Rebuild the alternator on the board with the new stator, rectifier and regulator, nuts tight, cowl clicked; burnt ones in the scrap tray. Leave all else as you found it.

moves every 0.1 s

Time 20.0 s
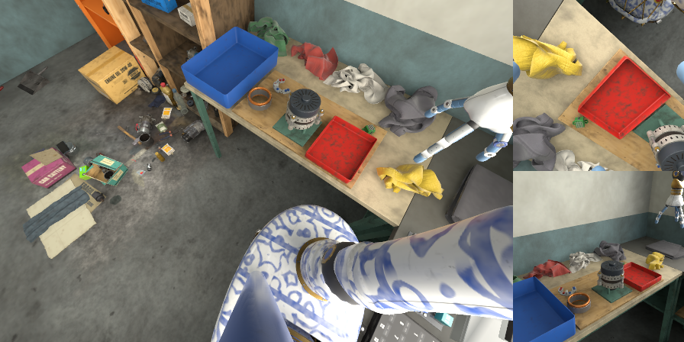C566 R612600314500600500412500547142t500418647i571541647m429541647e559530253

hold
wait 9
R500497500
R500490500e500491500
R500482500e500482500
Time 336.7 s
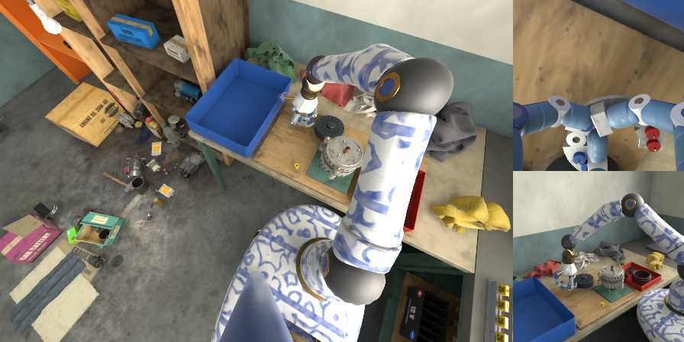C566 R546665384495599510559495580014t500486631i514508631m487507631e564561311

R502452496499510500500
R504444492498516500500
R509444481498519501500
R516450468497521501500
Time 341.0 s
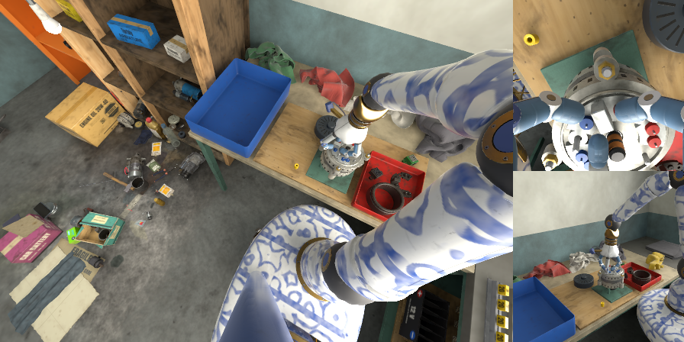C566 R570644337499600507599500516028t500479633i520512633m481511632e560533269

R481490497499505501500t500508495i489493493m510494493
R466502496498510500500t500500501i499499501m500500501
R456516495498515500500
R454526494497518500500
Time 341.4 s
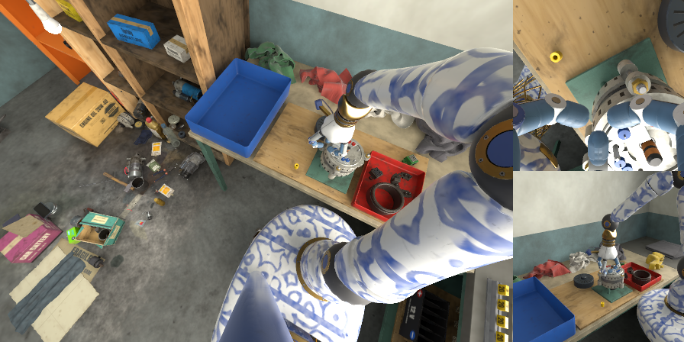C566 R558644336499600505600501502021t500481632i516509631m484509631e557532268

R461535495497519501500
R469539497498518501500t500499500e499511531
R480539497498516500500
R488536498499513500500
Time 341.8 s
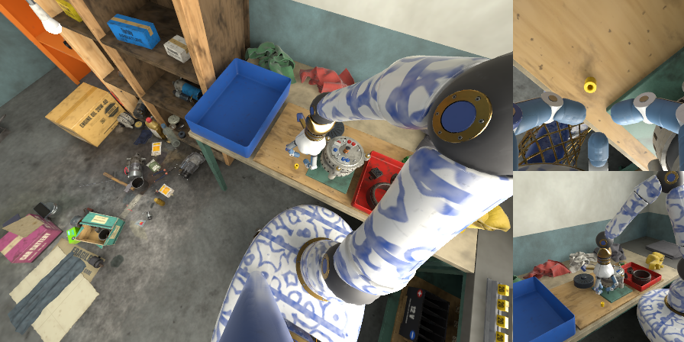C566 R544660334500600501597500477025t500479633i518510633m482510632e555536280

R494530499499508500500
R498523499500504500500
R500512500
R500504500
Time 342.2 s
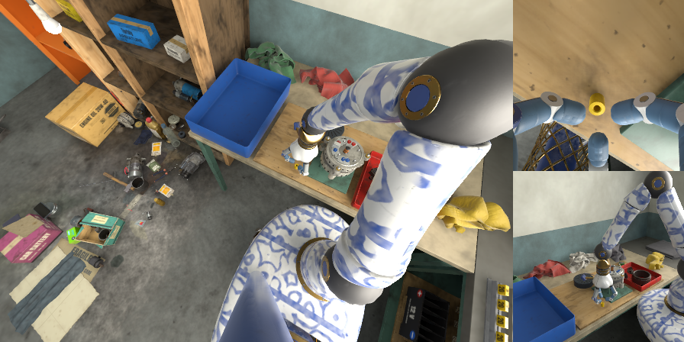C566 R543670333500600500595500469025t500479633i518510633m482510632e554540288

hold
hold
R500506499
R499512498
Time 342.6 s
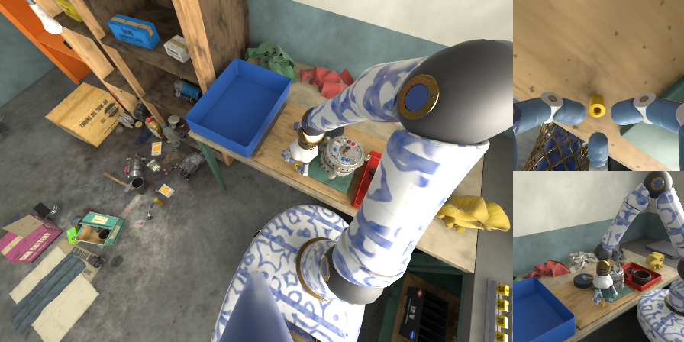C566 R543671333500600500595500469025t500479633i518510633m482510632e554541289

R499514499500500501500
R500512500t500503500i498499500m502499500
R500508500t500509500i493496500m507496500
R500504500t500501499i498499499m502499499
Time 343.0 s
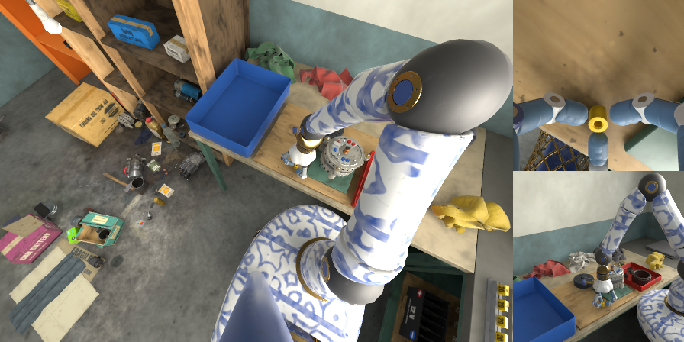C566 R543676333499600500595501469019t500483633i516509633m485509633e554543293

Rt500503498i495497497m505497497
Rt500503500i497498500m503498500
Rt500503501i497498501
R500499500t500499500i499500500m501500500
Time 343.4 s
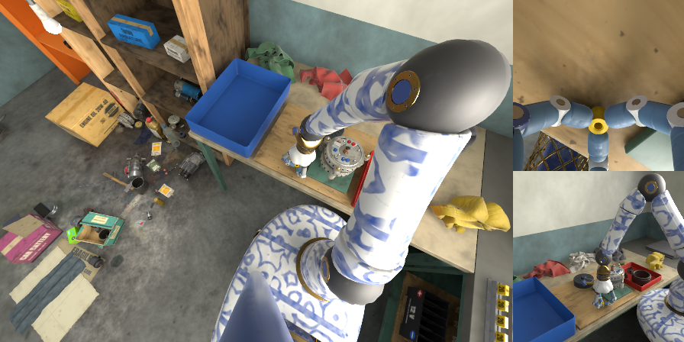C566 R543676333499600500595501469012t500486633i512507633m488507633e554544293

R500496500t500502497i495497496m505498496
R500491500t500505495i492495492m508495492
R500486500t500506496i491495493m509495493
R500485500m508496495
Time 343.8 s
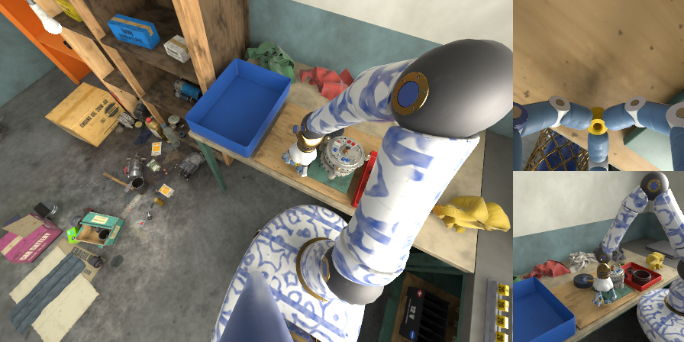C566 R543673333499600500595501469011t500486631i511506631m489506630e554542290

R500490500
hold
hold
hold
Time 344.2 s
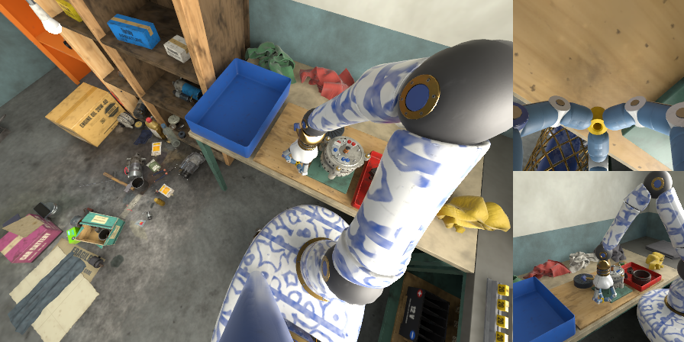C566 R543670333499600500595501469011t500486631i511506631m489506631e554541288

R501484500500504500500
R502467500500510500500
R508453498500518499500
R516447498499525499500
